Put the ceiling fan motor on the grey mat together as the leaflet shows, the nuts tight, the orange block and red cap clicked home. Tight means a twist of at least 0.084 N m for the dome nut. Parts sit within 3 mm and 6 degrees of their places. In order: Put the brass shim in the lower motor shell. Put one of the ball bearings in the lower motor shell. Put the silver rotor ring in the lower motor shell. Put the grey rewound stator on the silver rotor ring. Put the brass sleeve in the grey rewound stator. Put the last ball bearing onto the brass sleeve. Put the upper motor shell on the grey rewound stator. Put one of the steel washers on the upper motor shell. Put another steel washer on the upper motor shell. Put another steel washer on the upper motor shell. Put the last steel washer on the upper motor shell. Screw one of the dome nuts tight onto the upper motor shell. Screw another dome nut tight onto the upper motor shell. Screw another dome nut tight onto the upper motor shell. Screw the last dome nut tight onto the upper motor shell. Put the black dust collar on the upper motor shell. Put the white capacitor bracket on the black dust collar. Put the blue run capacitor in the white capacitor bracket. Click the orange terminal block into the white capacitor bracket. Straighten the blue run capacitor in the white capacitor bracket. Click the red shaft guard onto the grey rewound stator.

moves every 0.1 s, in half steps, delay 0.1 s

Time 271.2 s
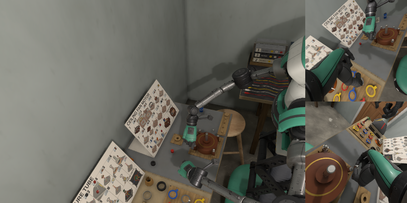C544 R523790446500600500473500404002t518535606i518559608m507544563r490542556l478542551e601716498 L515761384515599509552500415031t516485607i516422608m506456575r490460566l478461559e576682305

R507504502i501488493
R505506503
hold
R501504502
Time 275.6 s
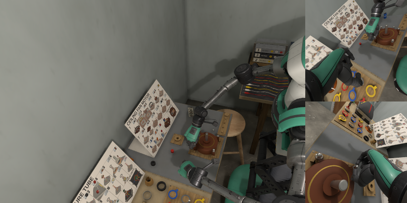C544 R524793448500600501444501417006t518532606i518561608m507544570r490541560l478541554e605716506 L515760384514599509552500415031t516485607i516422608m506456575r490460566l478461559e576682305

R500498497498466501500t500499500i500499500
R500500500500506500500t501504498i501497497m500500499r499500500l500499500
R501500502500538500500t502510495i502493495m500500497r500500497l500500497
R503498503500556500500t501513494i502490494
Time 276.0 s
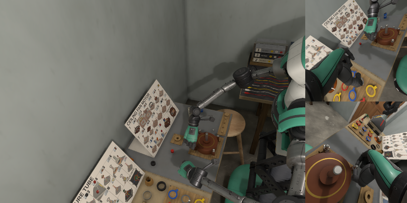C544 R524792447500600500464500407003t517533606i518559608m507544574r490540566l479539559e603717501 L515761384515599509552500415031t516485607i516422608m506456575r490460566l478461559e576682305

R503498503500564500500m500500497r500500497
R503498500500566500500i502488494m500500497r500500497l501501498
R504498499500566500500m500500497l501501498
R503500497500566500500m500500497r500500497l501501498
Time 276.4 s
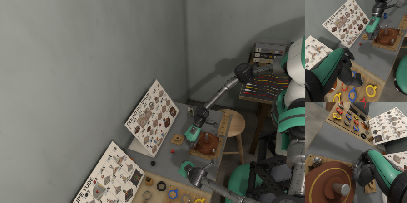C544 R524793448500600500427500432001t518535606i519559608m507544570r490540562l479540556e606715509 L515761384515599509552500415031t516485607i516422608m506456575r490460566l478461559e576682305

R505500496502568499500t502511494i501488493m500500497l500500498
R505500496502584499500m500500497r500501497l500500498
R503500497502602499500
R503500497503610500500m500500497r500501498l500501498e500548433
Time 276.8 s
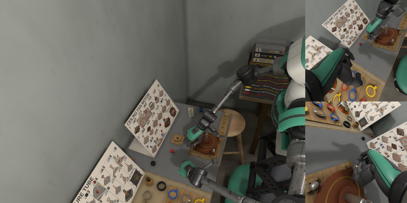C544 R525793448501600500402501479001t517535606i519559608m507544566r490541559l479540553e611722507 L515761384515599509552500415031t516485607i516422608m506456575r490460566l478461559e576682305

R503498497503612500500
R502498499503612500500
R500498497503600500500t501509495i502491494m500501499r500501499l500501499e472512404
R500498497503532500500t500504498i500497498m500501500l500501500
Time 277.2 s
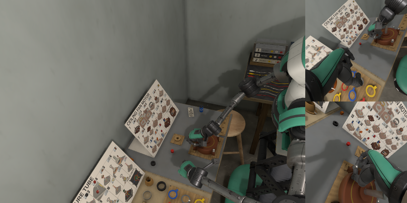C544 R525793448500600499418500557001t518535606i519558608m507544563r490541557l479541552e610730491 L516760384514599509552500415031t516485607i516422608m506456575r490460566l478461559e576682305

R497498500502456499500t500499500i500501500m500500501r500500501l500500501
R497498500499408498500r500499501l500499501
R498498501498392501500t501498500i500502500e519472590
R498500501498388501500t500499500
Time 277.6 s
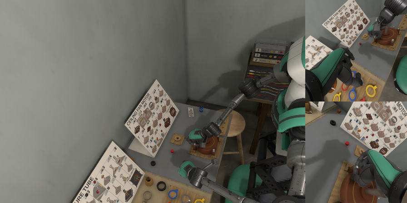C544 R525793448500600500410500544004t518533606i519560608m507544564r490541557l478541552e610730494 L515761384515599509552500415031t516485607i516422608m506456575r490460566l478461559e576682305

R497500500499388498500
R499498498498402501500
R498496501497418503500i500501500
R498498501497428500500m500500501r500500501
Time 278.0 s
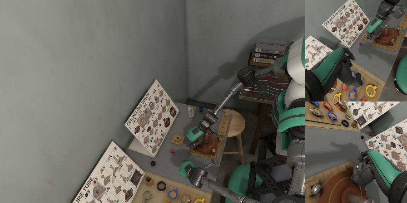C544 R525793447500600501405501468005t518532606i519561608m507544564r491541558l478541552e610721508 L515761384515599509552500415031t516485607i516422608m506456575r490460566l478461559e576682305

R495498504498432501500m500499505r500499503l500500502
R496498501498432501500m500500506r500499506l501497503
R497500500500434500500m500500506l501498505
R499498498500436500500t500505500i500495500m500500506r499500505l501499506
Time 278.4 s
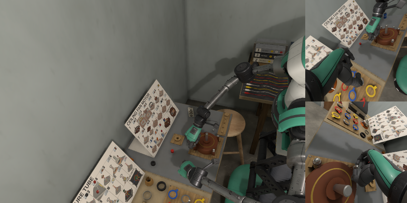C544 R524793447500600501438501421006t518532607i518562608m507543569r491540562l479539555e605715506 L515760384514599509552500415031t516485607i516422608m506456575r490460566l478461559e576682305

R499498498498442501500t500501500
R500498497498462501500i500499500
R502500499500502500500t500503497i500497497m499500500l500500499
R501500502502536499500t501509495i501493495m500500497r500500497l500500497e511490530
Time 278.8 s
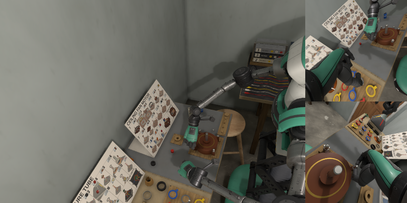C544 R524792447500600500468500405003t518533607i518559609m507543574r490540566l479539560e602716501 L515761384515599509552500415031t516485607i516422608m506456575r490460566l478461559e576682305

R501498504500556500500t501513494i502490494
R501498502500566500500m500500497r500500497l501501497
R503498500500568500500i502489494m500500497r500500497e523504525
R504498499500570500500m500500497l501501498e534534511
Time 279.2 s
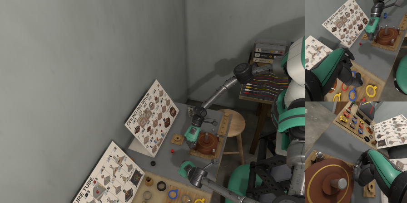C544 R524793448500600501436501423001t518535606i518559607m507543571r490540563l479539557e605714508 L515761384515599509552500415031t516485607i516422608m506456575r490460566l478461559e576683305

R503498497500572500500m500500497r500500497l500500498
R503500497500578500500i502488493m500500497l500500498
R503500497500594500500m500500497r500501497l500500498
R502498499502608499500e510552446
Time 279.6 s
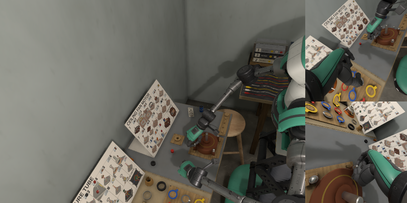C544 R525793448500600500406500467001t517535606i518559608m507543567r490540560l479540554e611721508 L515761384515599509552500415031t516485607i516422608m506456575r490460566l478461559e576682306

R502498499502612499500m500501497r500501498l500501498e488536430
R502498499502612499500
R502498499502612499500e472516402
R502498499502584499500t501508496i502493496r500501499
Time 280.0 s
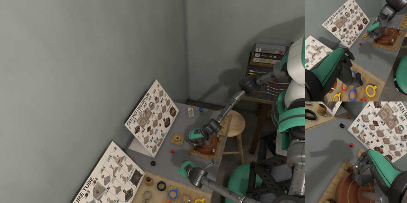C544 R525793448500600500410500544002t517535606i518558608m507544564r490541557l478541552e611730495 L516760384514599509552500415031t516485607i516422608m506456575r490460566l478461559e576682305

R499498498502508499500t500502499i500498499m500500501r500500501
R497498500502438499500t501500500i500501500r500500501l500500501
R498498501500402500500t501499500i500502500e519480587
R500500503499390498500t501499500
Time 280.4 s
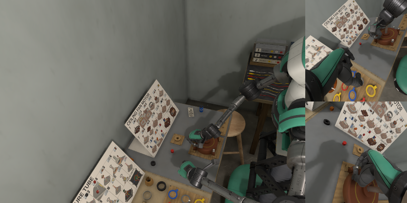C544 R525792448499600500417499556003t517534607i518559608m507544564r490541557l478541552e610731491 L515761383515599509552500415031t516485607i516422608m506456575r490460566l478461559e576682306

R498500501499388498500i500501500
R500500500499392498500e495450561
R498500501497406500500t499500499
R497500503497420500500
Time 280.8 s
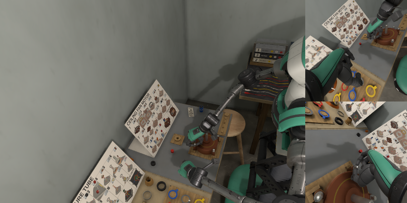C544 R525793447500600501402501479005t518532607i518561608m507544564r490541558l478541552e611722507 L516760384514599509552500415031t516485607i516422608m506456575r490460566l478461559e576682305

R497498503497428500500
R497498503498430501500
R497498503498432501500
R499500498500434500500i500499500m500499505r500499504l501499504
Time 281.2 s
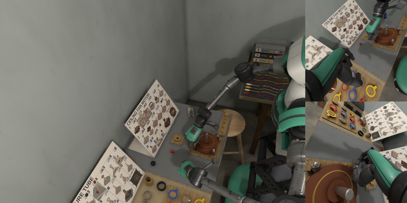C544 R525793448500600501428501430005t517532606i518561608m507544564r490541558l478541552e606714509 L515760384514599509552500415031t516485607i516422608m506456575r490460566l478461559e576682305

R500500497499440498500t500505501m500499510r500499508l501498507
R500500497499446498500
R502498499498464501500t500502499i500497498
R502498499498484501500t501505496i501492496m500501499r500501499l500500499
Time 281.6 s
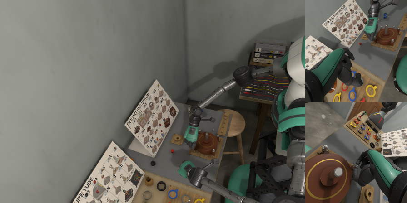C544 R524793447501600500466501406002t517534607i518561608m507543573r490540565l479539558e602716501 L515761384514599509552500415031t516485607i516422608m506456575r490460566l478461559e576682305

R500500500t501510493i502489494m500500497r500500497l501500497
Rt502511493i502489494m500500497r500500497
Rt501512494i502489494m500500497r500500497l501501497
R500498500502514499500m500500497r500500497
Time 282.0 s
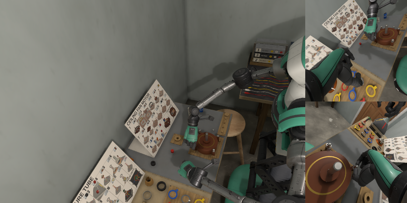C544 R524792447500600500473500404001t518535606i518559607m507543571r490540563l479539557e601717499 L515761384515599509552500415031t516485607i516422608m506456575r490460566l478461559e576682305

R500498500502534499500m500500497l500500498
R501500502501552502500m500500497r500500497l500500498
R501500502501564502500
R503500500500568500500m500500497r500501497l500501498e521498532
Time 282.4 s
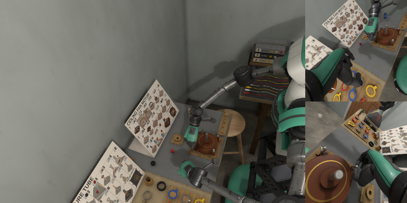C544 R524792447500600500452500412001t518535606i518559607m507544567r490540560l479540554e604716504 L515761384515599509552500415031t516485607i516422608m506456575r490460566l478461559e576682305

R503500500499570498500
R503500500499570498500e523524507
R504498499502570499500m500501498r499501499l500501499
R504500499502582499500
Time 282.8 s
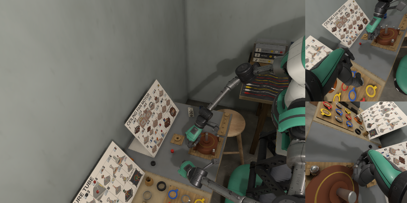C544 R524793448500600500415500447001t517535606i518559607m507544564r490541557l479541552e609717509 L515761384515599509552500415031t516485607i516422608m506456575r490460566l478461559e576682305

R502500499502598499500
R502500499502610499500r500502499e503548436
R502500499502614499500
R502500499502614499500
